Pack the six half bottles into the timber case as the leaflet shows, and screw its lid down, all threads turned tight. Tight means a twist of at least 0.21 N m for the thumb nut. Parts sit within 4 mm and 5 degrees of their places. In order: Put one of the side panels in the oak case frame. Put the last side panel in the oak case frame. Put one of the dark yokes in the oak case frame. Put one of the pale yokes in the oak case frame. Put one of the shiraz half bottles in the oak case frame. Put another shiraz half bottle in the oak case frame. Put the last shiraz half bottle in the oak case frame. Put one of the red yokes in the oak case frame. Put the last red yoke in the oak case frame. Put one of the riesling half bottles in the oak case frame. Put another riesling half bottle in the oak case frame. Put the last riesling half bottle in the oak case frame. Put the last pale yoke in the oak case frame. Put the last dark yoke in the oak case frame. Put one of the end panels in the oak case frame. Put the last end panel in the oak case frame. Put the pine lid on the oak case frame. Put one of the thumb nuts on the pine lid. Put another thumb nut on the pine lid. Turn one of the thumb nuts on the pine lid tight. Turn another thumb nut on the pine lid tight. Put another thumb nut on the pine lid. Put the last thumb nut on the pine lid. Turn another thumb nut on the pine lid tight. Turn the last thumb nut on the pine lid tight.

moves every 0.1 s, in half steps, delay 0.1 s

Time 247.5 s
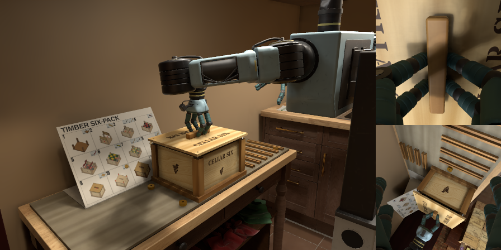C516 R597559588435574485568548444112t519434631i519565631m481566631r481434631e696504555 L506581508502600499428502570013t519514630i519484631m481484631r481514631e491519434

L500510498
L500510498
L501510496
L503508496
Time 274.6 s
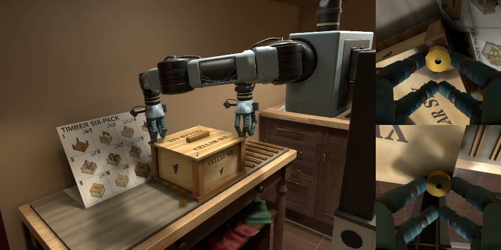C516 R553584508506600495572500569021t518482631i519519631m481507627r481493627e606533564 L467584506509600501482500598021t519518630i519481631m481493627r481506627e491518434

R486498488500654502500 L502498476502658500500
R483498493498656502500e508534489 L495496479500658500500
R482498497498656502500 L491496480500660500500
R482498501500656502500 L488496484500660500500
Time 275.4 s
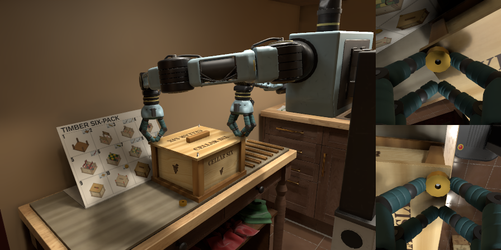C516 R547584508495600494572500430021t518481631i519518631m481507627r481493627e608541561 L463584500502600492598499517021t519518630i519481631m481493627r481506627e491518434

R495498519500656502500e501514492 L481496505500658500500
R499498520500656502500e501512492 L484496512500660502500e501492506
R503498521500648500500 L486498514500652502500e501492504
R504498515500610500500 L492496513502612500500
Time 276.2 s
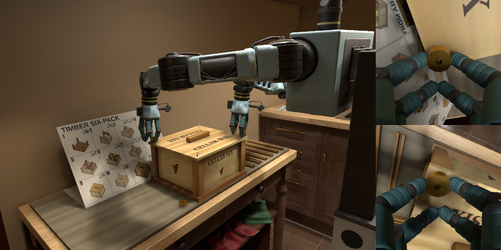C516 R546584513493600503461500408021t518481631i519518631m481507627r481493627e609546558 L458584503493600495550499413021t519519631i519482631m481493627r481506627e491516435

hold
Rt500508497i500489496m500498499r500502499 L504496499502498500500t500493497i501510496m500502499r500498499
R502498498500496502500t500503499i500496499m500499500r500501500 L504496499502496500500t500498499i500503499m500501500r500499500
R502498498500488502500t500499500i500501500m500501500r500499500 L504496499502486500500t500501500i500499500m500499500r500501500
R501498496500472500500t500497500i500503500m500503500r500497500 L507498497502472500500t500503500i500497500m500497500r500503500
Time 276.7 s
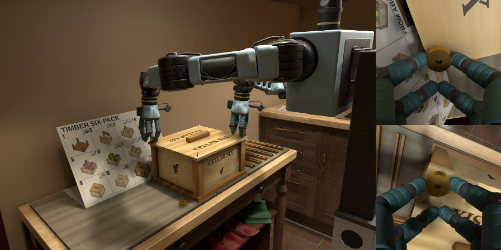C516 R546584513492600503461500408021t518481631i519518631m481507627r481493627e609546558 L458584502493600496550500413022t519519631i519481631m481493627r481507627e491516434

R501498490502438500500t500495500i500505500m500505500r500495500 L511498492500436500500t500505500i500495500m500495500r500505500
R500500486502402500500t500494500i500506500m500512502r500488502 L514498488500398500500t500505500i500494500m500488502r500512502
R503500480500374500500t500498500i500504500m500512503r500488503 L518498487500370500500t500502500i500497500m500488503r500513503
R507498481500360500500m500511503r500489503 L522498489500356500500m500490503r500511503
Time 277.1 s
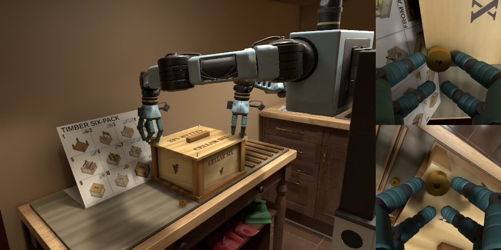C516 R546583511491600501494501400033t518474631i519524631m481515628r481485628e608543560 L459584501495600494577500436033t519525631i519476631m481485628r481514628e491517434

R511500481500354500500r500493502 L525498494500350500500m500493502r500507502
R515498482500352500500m500504501 L527498498498348500500
R517500484500352500500i500499500 L526498502500346500500
R520498487500352500500 L525498506500348500500e499500508
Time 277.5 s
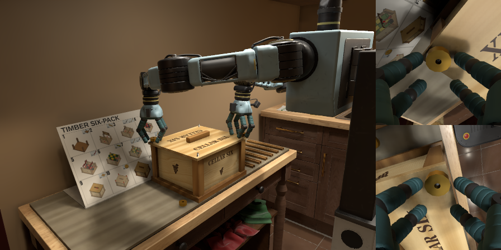C516 R547584509493600496557501418033t518475631i519525631m481523631r481477631e607539562 L462584500500600492600500499033t519525631i519476631m481477631r481523631e491517434

R522500491500352500500 L523498509500348500500r500501500
R523498493500352500500 L520498513500348498500
R525498498500352500500r500499500 L518498517500346498500
R526498502500352500500 L513498520500346498500
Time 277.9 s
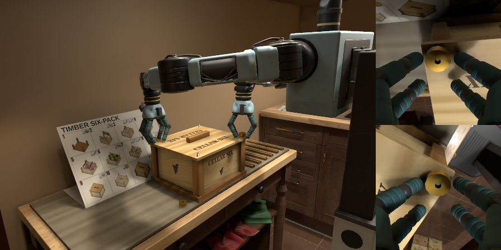C516 R550584507498600492599501483033t518475631i519524631m481523631r481477631e606536563 L466584502506600495569500572033t519525631i519476631m481476631r481524631e491518434

R525500508500352500500 L509498522500346500500
R523500511500352500500 L505498523500348500500
R520500515500352500500 L501498522500348500500
R516498517500352498500 L497498520500348500500
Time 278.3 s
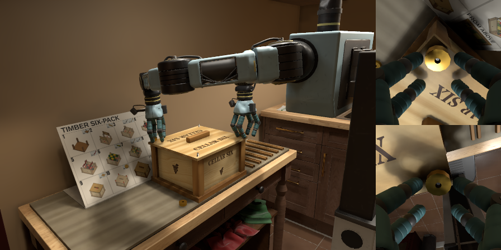C516 R553584508504600493581500558032t518475631i519524631m481524631r481476631e606531564 L467584505508600501495500600033t519525631i519476631m481476631r481524631e491518434

R511498520502352500500 L491498517500346500500
R509498522502352500500 L488498514500346500500e499494506
R505500521500352500500 L484498512502346500500
R501500522500352498500 L482498510502348500500
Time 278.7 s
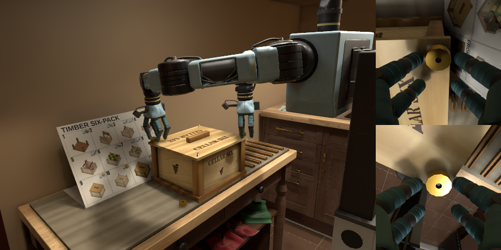C516 R555584511508600500507500600032t518475631i519524631m481524631r481476631e605526565 L465584508504600507418500557033t519525631i519476631m481476631r481524631e491518434

R495498519500352498500 L481496505502348500500
R491498519502352500500 L482498499502348498500
R488498514500352500500 L483498493500346498500
R486500512500352500500 L483498489500346498500
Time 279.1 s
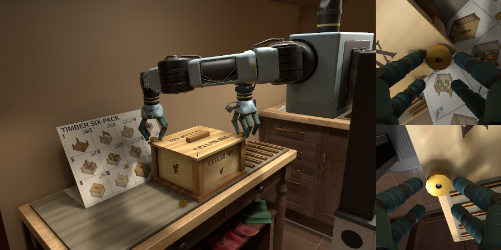C516 R554584514507600505442500581032t518475631i519524631m481524631r481476631e604524566 L462583509499600509401500490033t519525631i519476631m481476631r481524631e491518434

R484500510500352500500 L486498486500346500500
R483498506500352500500 L488498484500348500500
R482498501502350500500 L493498481500348500500
R482498497502358500500 L495498481500354500500
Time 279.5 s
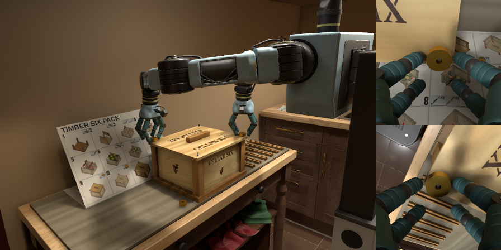C516 R551584516501600508401500516032t518475631i519524631m481524631r481476631e603520566 L459584507493600505440500420033t519525631i519476631m481476631r481524631e491518434

R488498496502394500500 L498498484500392500500
L501498490500436500500
hold
R502500500
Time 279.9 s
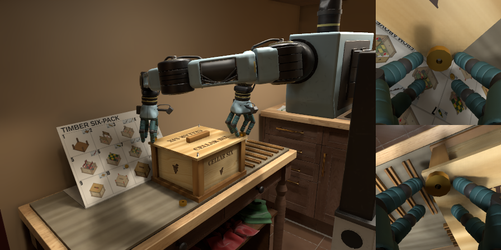C516 R548583515496600508411500455032t518475631i519524631m481524631r481476631e603518566 L458584505492600500499500400033t519525631i519476631m481476631r481524631e491518434

hold
hold
R504500501498502500500t500506500i500494500m500496500r500505500 L502498500500502502500t500494500i500505500m500505500r500495500
R504500501498504500500t500510500r500510500 L502500502500504502500t500490500i500510500r500490500
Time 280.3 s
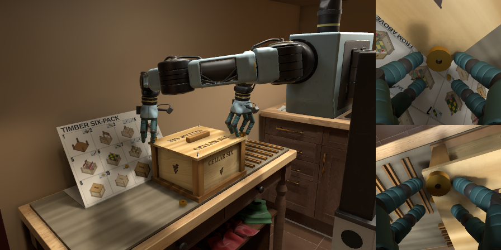C516 R548584515496600508412500452032t518476631i519524631m481523631r481476631e603518566 L458584505492600500503500400032t519524631i519476631m481476631r481524631e491518434

R504500501498510500500t500505500i500494500m500496500r500504500 L502500502500510502500t500495500i500506500r500496500
R506500501500518500500t501500500i500497500m500496501r500504501 L503500505500518500500t500501500i500499500m500505500r500496500
R508500503500542500500t500499499i500499499m500496500r500503500 L503500507500542500500m500505500r500497500
R514500504500570500500m500495500 L504500511500570500500t500497499i500502499m500501500r500499500
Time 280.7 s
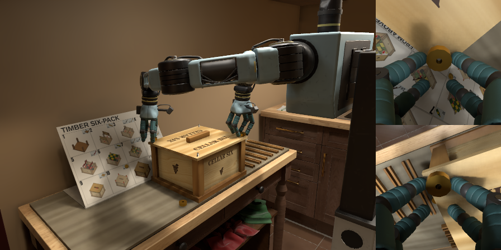C516 R549584515496600507410500457024t519480631i519520632m481519631r481483631e603518566 L458584505491600500497500400026t519521632i519479631m481482631r481517631e491518434

R518498503500604500500t500504499i500493498m500497499r500504499 L508498515500604500500t500493498i500509498m500505498r500495498e502496502
R524498500500626500500t500509498i500488497m500492497r500508497 L513496518500630500500t500489497i500514496m500509496r500490496e501496504
R525498496500642500500t500512497i500483495m500488495r500513495e502524498 L517496519500646502500t500489496i500515495m500512495r500488495e501494506
R525500494500648500500i500483494 L520496515500654502500
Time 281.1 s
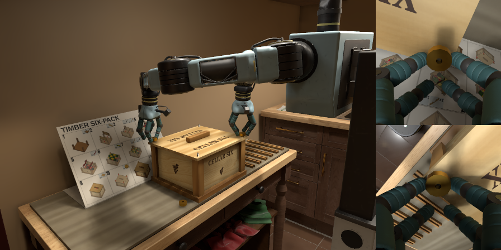C516 R551584516501600508402500518022t518481631i519519632m481510629r481491629e604520566 L459584508494600505438500422021t519519631i519482631m481491628r481508628e491518434

R524500489500652500500m500494497r500506497 L525496512500656502500m500504498
R520498485500652500500 L525496508500658500500r500497499
R517498482500652498500 L526496502500658500500
R513498480500652498500 L527496498500658500500
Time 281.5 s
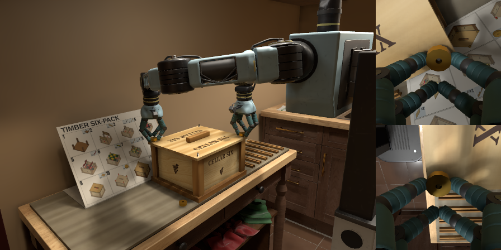C516 R554584514507600504445500584021t518482631i519519632m481507627r481494627e604524566 L462584509499600508400500493021t519519631i519482631m481493627r481506627e491518434

R509500477500652500500 L525496494500658500500
R506498477500652500500 L524496489500658502500
R501500478500652500500 L520496485500658502500
R497498479500652500500 L517496482500658502500
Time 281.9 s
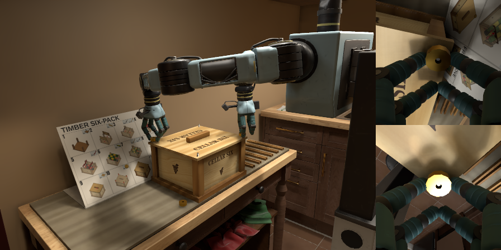C516 R555584511508600499512500599021t518482631i519519632m481507627r481494627e605527565 L465584508505600507421500562021t519518630i519481631m481493627r481506627e491519434

R493498481500654500500 L513496480500658500500
R489498482500652500500 L509496477500658500500
R486498486500652500500 L504496476500658500500e501494506
R483498491500652500500e505530491 L499496478500658502500e499490508
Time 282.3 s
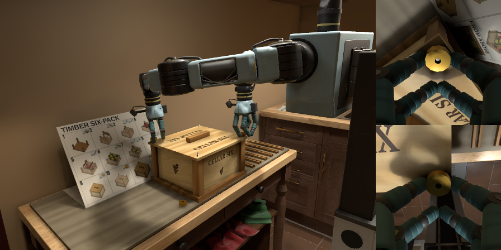C516 R553584508505600493580500559021t518482631i519519632m481507627r481494627e605531565 L467584505509600501493500600021t519518630i519481631m481493627r481506627e491519434

R482498495500652500500 L493496479500658502500
R482498499500654500500 L489496480500658502500
R481498503500654500500 L486496486500658502500t500492498i500516494
R483498508500654500500 L483496489500658502500
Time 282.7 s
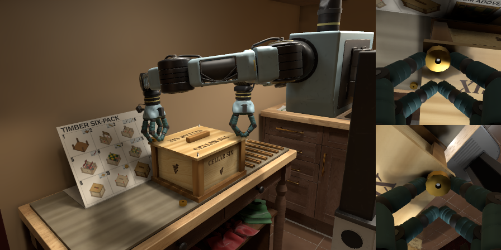C516 R550584507499600491598500483021t518481631i519519631m481507627r481494627e606535563 L466584502506600495569500572021t519518630i519481631m481493627r481506627e491518434

R486498512500652500500 L481496493500658502500
R488498514500652500500 L480496497500658500500
R491498519500652500500 L479496503500658502500
R495498519502652500500 L481496507500658502500
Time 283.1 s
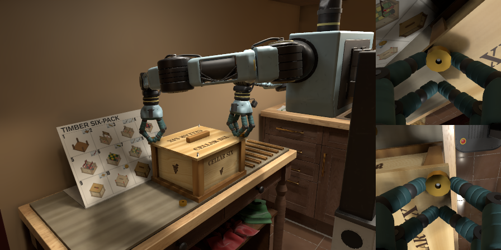C516 R547584509494600495555499417021t518481631i519519631m481507627r481494627e607539562 L462584500500600492600500497021t519519631i519482631m481493627r481506627e491517434

R499498520502652500500 L484496514500660502500
R503498521502646500500 L485496516500652502500
R506498515500608500500 L492496513500612502500
R505498509500564502500 L497496510500566502500
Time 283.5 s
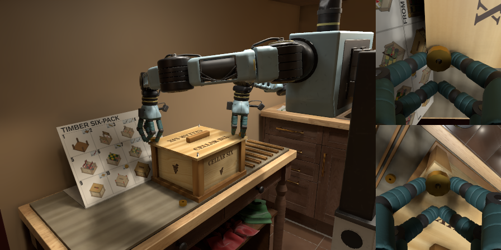C516 R546584512492600501480500402021t518481631i519518631m481507627r481494627e608543560 L459584502494600495565500424021t519519631i519482631m481493627r481506627e491517434

L501496504
L504496503500510500500
hold
hold
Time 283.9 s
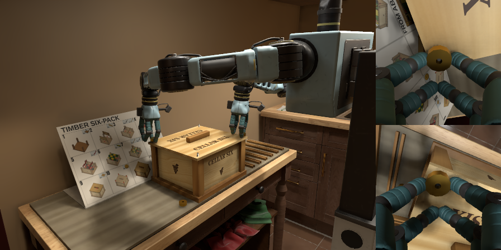C516 R546584513492600503462500408021t518481631i519518631m481507627r481494627e608545559 L458584502492600496549500413021t519519631i519482631m481493627r481506627e491517434

hold
R502498500500498500500t500508497i499488496m500498499r500502499 L504496501500498500500t500492497i500511496m500502499r500498499
R502498498502496500500t500503499i500496499m500499500r500501500 L504496501500494500500t500497499i500504499m500501500r500499500
R502498498502486500500t500499500i500501500m500501500r500499500 L504496499500486500500t500501500i500499500m500499500r500501500
R503498496500472500500t500497500i500503500m500503500r500497500 L507496497500470500500t500503500i500497500m500497500r500503500
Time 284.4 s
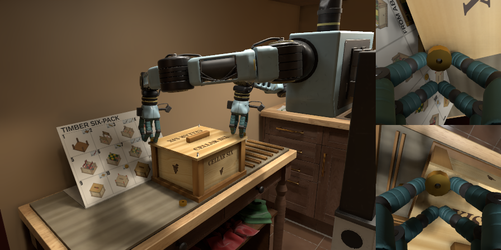C516 R546584513492600503463500407022t518480631i519519632m481508627r481494628e608545559 L458584502493600496550500413022t519520631i519482631m481492627r481506627e491517434

R501498490500438500500t500495500i500505500m500505500r500495500 L511498494500436500500t500505500i500495500m500495500r500505500
R502500484500402500500t500494499i500506499m500511502r500488502 L516498488500398500500t500505500i500494500m500489502r500512502e499496506
R505500481500374500500t500498500i500503500m500512503r500487503 L520498487502370500500t500502500i500497500m500488503r500513503
R507498481500360500500m500510503r500489503 L522498487500354500500m500490503r500511503
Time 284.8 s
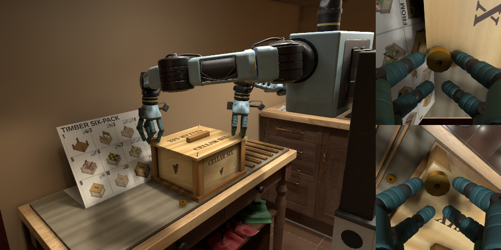C516 R546584512492600501496500400033t518474631i519524631m481515628r481486629e608543560 L459584502495600493577500436033t519525631i519476631m481485628r481514628e491517435

R511498479500354500500m500507502r500493502 L526498492500350500500m500493502r500507502
R515498482500352500500r500496501 L527498498500348500500r500504501
R518498485500352500500 L526498504500348500500
R520498487500352500500r500498500 L525498508500346500500
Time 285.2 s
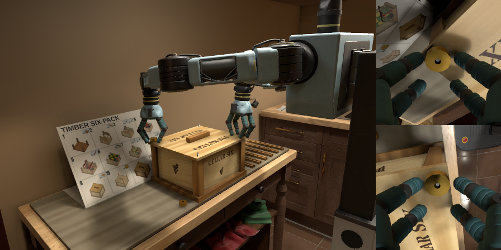C516 R547584508494600495567500425033t518475631i519525632m481523631r481477631e607539562 L463584500501600492600500510033t519525631i519476631m481477631r481523631e491517434

R522498489498352500500m500501500 L523498509500346500500r500501500
R523500493500352500500 L520498513500346500500
R524500500500352500500 L516498517500348500500
R526500504500352500500 L513498520500348500500
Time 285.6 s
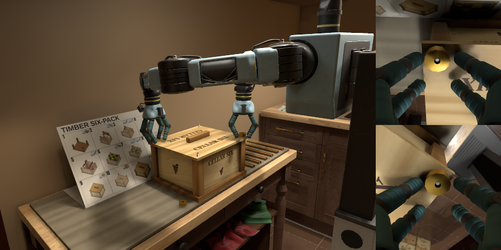C516 R550584507499600492600500494033t518475631i519525632m481524631r481476631e606535564 L466584502506600495561500579033t519525631i519476631m481476631r481524631e491518434

R525498508500352498500 L509498522500348498500e501498506
R523498511500352498500 L505498523500348500500
R520498515498352498500 L501498522500348500500
R515500518498352500500 L495498519500346500500
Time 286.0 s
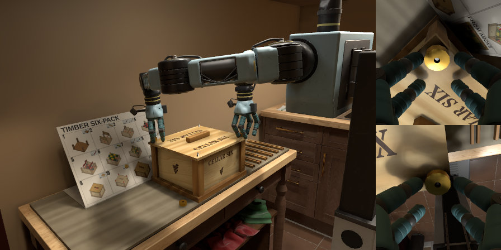C516 R554584508506600495574499567033t518475631i519525632m481524631r481476631e605531564 L467584506508600501485500599033t519525631i519476631m481476631r481524631e491518434

R511500520498352500500 L491498517500346500500
R507498521500352500500 L487498516500346500500
R503498521500352500500 L486498512500348500500
R499498522500352500500 L482498510500348500500
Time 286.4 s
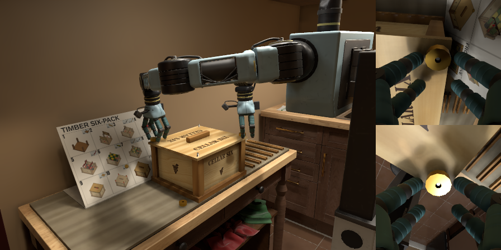C516 R555584512508600501495500600033t518475631i519525632m481524631r481476631e604526565 L464584509504600507412500548033t519525631i519476631m481476631r481524631e491518434

R497500520500350500500 L481498503500348500500
R493498519500350500500 L482498499500346500500
R489500517500352500500 L482498495502346500500
R486498514500352500500 L483498491502346500500e499494504
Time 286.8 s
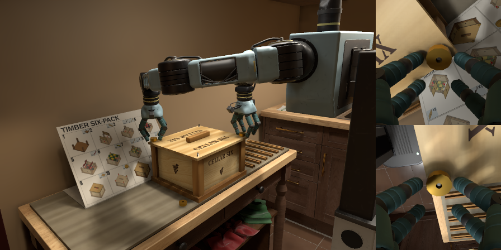C516 R554584514506600506432500574033t518475631i519525632m481524631r481476631e604523566 L461584509499600508402500479033t519525631i519476631m481476631r481524631e491519434

R483500508500352498500 L486498486500348500500
R481498503500352500500 L489498482500348500500
R482498499500352500500 L493498481500348500500
R482498497500358500500 L495498479500354500500
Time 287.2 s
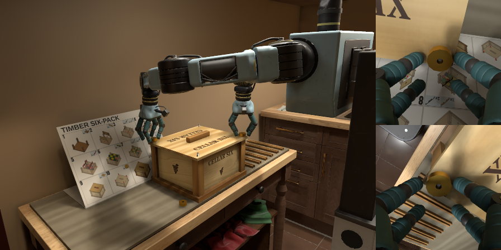C516 R551584516501600509400500504033t518475631i519525632m481524631r481476631e603519566 L459584507493600505448500415033t519525631i519476631m481476631r481524631e491518434

R488498498500396500500 L498498484500392500500
R494500497500438500500 L501496490500436500500
hold
R502500500
